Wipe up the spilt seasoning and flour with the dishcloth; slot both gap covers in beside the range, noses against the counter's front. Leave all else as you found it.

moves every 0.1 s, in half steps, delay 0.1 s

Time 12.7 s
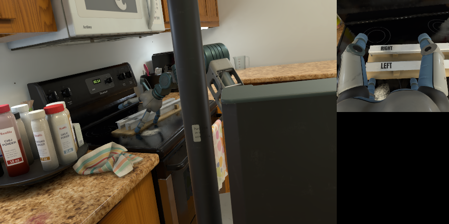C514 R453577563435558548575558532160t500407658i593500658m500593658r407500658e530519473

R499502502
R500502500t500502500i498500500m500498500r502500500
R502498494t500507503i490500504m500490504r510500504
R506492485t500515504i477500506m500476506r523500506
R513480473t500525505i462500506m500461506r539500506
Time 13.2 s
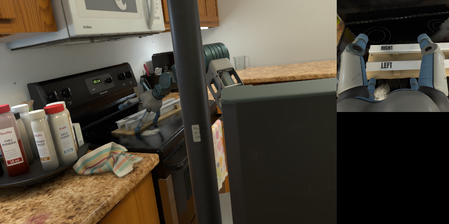C514 R453577563435558548575558532160t500409658i591500658m500591658r409500658e531518473

R520472460t500525504i460500503m500460503r540500503
R521466446t500521501i466500499m500466499r534500499
R519466434t500485494i524500493m500524493r476500493
R511470423500502500500t500481494i531500494m500532494r469500494
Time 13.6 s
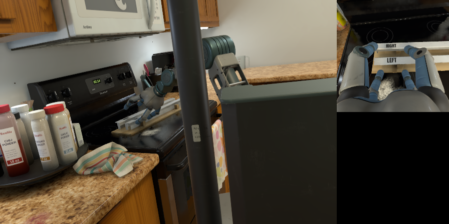C514 R456572555435557549575558532092t500438664i549500664m500549664r451500664e535512465

R503474415i528500495m500529495r472500495
R495478408500502500500t500497498m500510496
R491482406500504500500t500503499i501500498m500501498r499500498
R488484403498504499500t500504500i499500499m500498499r501500499
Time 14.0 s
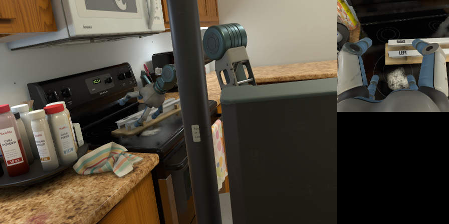C514 R458566537435557551575558532139t500419658i577500659m500578659r423500659e540506449

R487484402498504499500t500505500i493500499m500496500r507500499
R488482403500504500500t500505500i496500500m500495500r504500500
R488482403500504500500t500505500i496500500m500495500r504500500
R488484403t500505500i495500500m500496500r505500500e534506447
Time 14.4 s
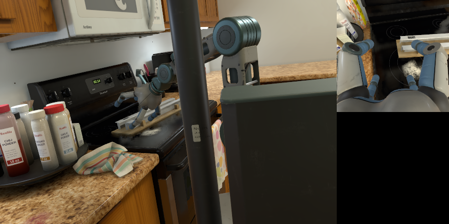C514 R455562514436556553576558529128t500426657i573500658m500574658r427500658e546503430

R487486407499502497500t500505500m500495500e534510457
R486490409498500495500t500505500i496500500m500495500r504500500
R484494408496496494500t500505500i496500500m500495500r504500500
R484496410494492493500t500505500i495500500m500495500r505500500
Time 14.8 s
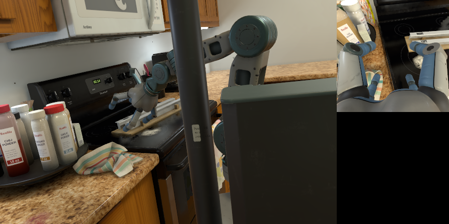C514 R453559497438557553577558528119t500431657i569500658m500569658r431500658e552505423

R485498412494492493500t500505500m500495500
R482500414495490491500t500505500i495500500m500495500r505500500
R483500416495490491500t500505500i495500500m500495500r505500500
R487500424494492493500t500501500i499500500m500499500r501500500
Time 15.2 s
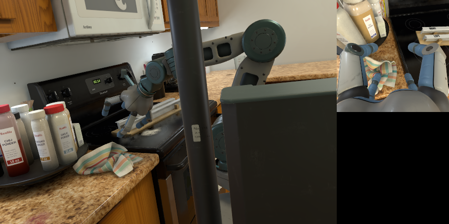C514 R450559476437563547578555531106t500438657i563500658m500563658r437500658e557509420

R489500434494492493500t500507500i490500500m500490500r510500500
R491498451t500501500i499500500m500499500r501500500
R493498469499496497500t500507499i490500499m500490499r510500499
R497500486t500498500i502500500m500502500r498500500
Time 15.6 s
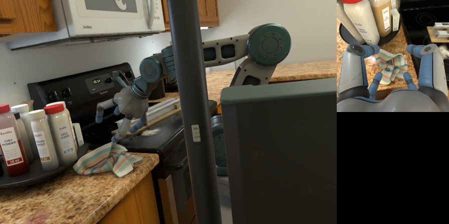C514 R448559464438566542578553533095t500443657i557500658m500557658r443500658e557511420

hold
R500500500
hold
Rt500499500
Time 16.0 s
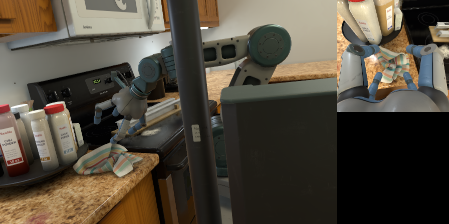C514 R447559462438566541578553534098t500441657i559500658m500558658r441500658e557511420

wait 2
R497508503498500499500
R494520504
R490536509
R485550511498500499500
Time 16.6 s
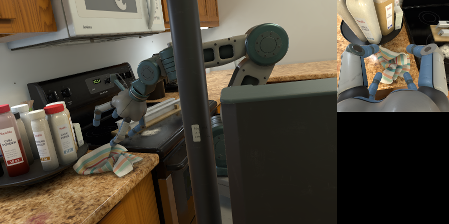C514 R446562463438567541578552533099t500441657i559500658m500559658r441500658e556511420

R482560514
R482566514498500499500t500501500i499500500m500499500r501500500
R487564512t500505499i493500499m500493499r507500499
R490558509t500505500i495500500m500495500r505500500
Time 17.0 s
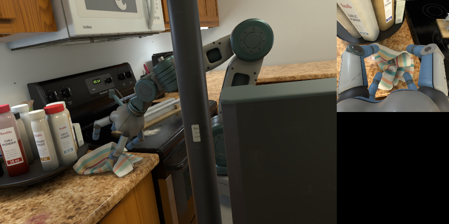C514 R442575466439568540579552532098t500441657i559500658m500559658r441500658e548507421

R493544506t500502500i498500500m500498500r502500500
R495532502t500510499i486500498m500486498r514500498
R497522501t500505500i495500500m500495500r505500500
R497516501t500505500i495500500m500495500r505500500
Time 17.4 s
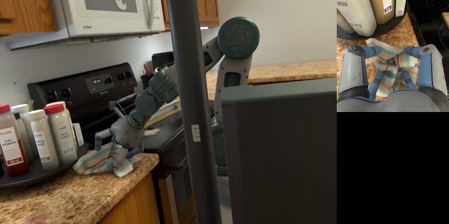C514 R441584467439568540579552532081t500449657i549500657m500549657r451500657e541505422

R499508502t500504501i497500501m500497501r504500501
R499504502t500510501m500496501
R497504501t500504500i495500500m500496500r505500500
R497504501t500509500i490500500m500491500r510500500
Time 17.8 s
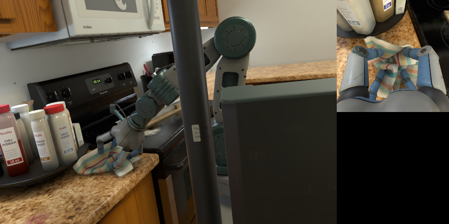C514 R441585467439568540579552533068t500457658i545500658m500544657r455500658e539504423

R498504499t500505500i494500500m500495500r505500500
R500506500t500510500i491500500m500491500r510500500
R499506502t500505498i493500498m500493498r508500498
R497506501t500512496i481500494m500482494r519500494
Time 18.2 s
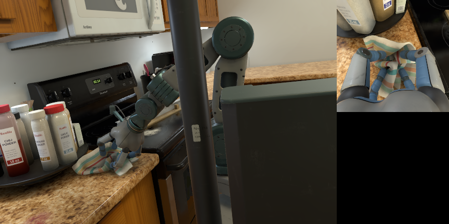C514 R440587467438568540579552533049t500466657i535500657m500534657r465500657e538504423

R497504501t500504500i491500500m500492500r505500500
R497504501t500508502i492500502m500493502r507500502
R499504502t500507502i495500503m500495503r505500503
R499504502t500504499i494500498m500494499r507500498
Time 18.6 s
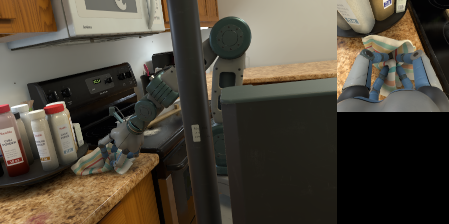C514 R440588467438568540579552533033t500474657i525500657m500525657r474500657e537504423

R499504502t500516492i475500487m500475488r526500487
R497504501t500525486i463500476m500463476r538500475
R497506501t500524487i466500477m500464475r537500475
Rt500517489i473500480r534500476
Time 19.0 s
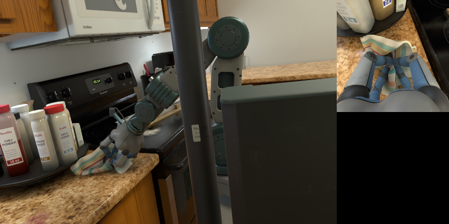C514 R439589468438568540579552533011t500486653i511500652m500516654r483500654e535504423

R499504502t500517489
R499504502
R497506501
R497506501
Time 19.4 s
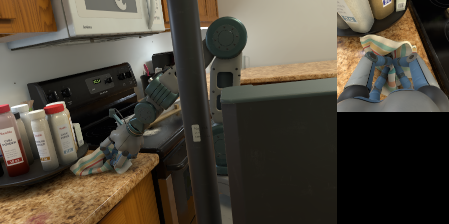C514 R439589468438568540579552533011t500486653i510500652m500516654r483500654e535504423

R499506502
R500506500
R500506500
hold
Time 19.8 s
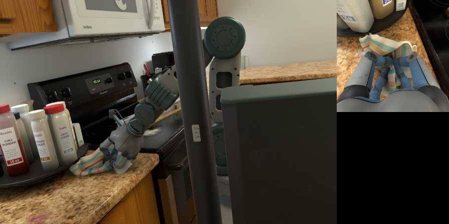C514 R439590468438568540579552533011t500486653i510500652m500516654r483500654e534503424

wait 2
R500496500
R501484498
R502466494
R501450492
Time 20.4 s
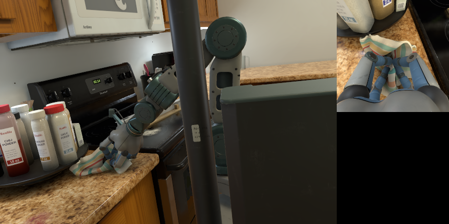C514 R439588468439568540579552532011t500486653i510500652m500516654r483500654e537504423

R502436490
R501428486
R498430473501496498500
R490438460501494498500e523508502
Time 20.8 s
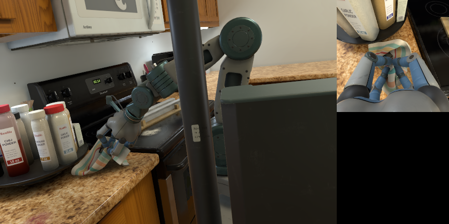C514 R439576466438568540579552533011t500486653i510500652m500516654r483500654e543505421

R479450443500490500500
R475460428500486500500
R469470415500482500500m500468477
R464480406502480501500
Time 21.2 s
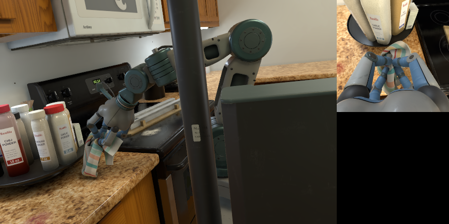C514 R435564452435568535576552540011t500486653i510500652m500516654r483500654e546507421

R461490403501478503500
R459500400500476504500
R458506400500474504500
R457510402502474505500
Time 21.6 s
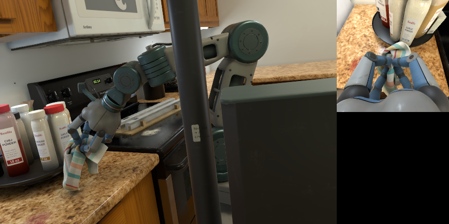C514 R428562434430567526569553550011t500486653i510500652m500516654r483500655e543507421

R460510409502476505500
R468510423500480504500
R476506446499484504500
R483502466499490502500
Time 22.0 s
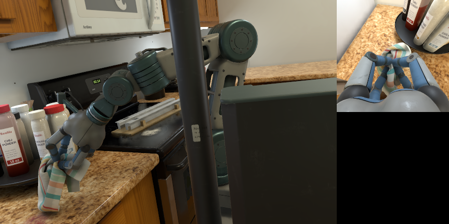C514 R419564414425564514558554561011t500486653i510500651m500516654r483500655e536506419

R494500483
R498500493
R502500501499498502500i474500481
R501500503
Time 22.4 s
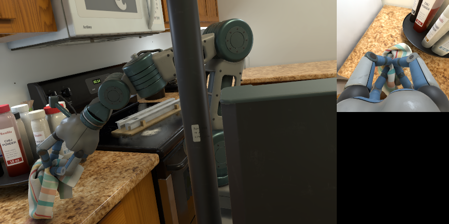C514 R417565409424564511555554563011t500486653i510500651m500515654r483500655e533506418

hold
hold
hold
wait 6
R500510500
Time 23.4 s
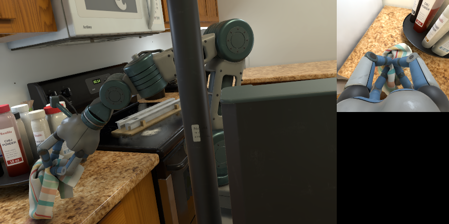C514 R417565409423563510554555563011t500486653i510500651m500515654r483500655e534506419

R500522500
R500538500502500501500
R502554501
R502568501
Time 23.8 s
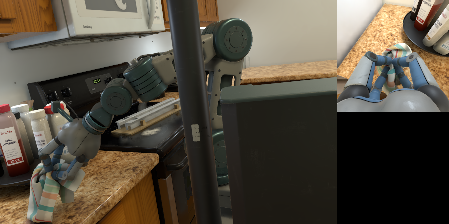C514 R417569409423563511554555564011t500486653i510500651m500515654r483500655e532505418

R502574501
R501570496
R498562493e450494496
R494546483e448496497
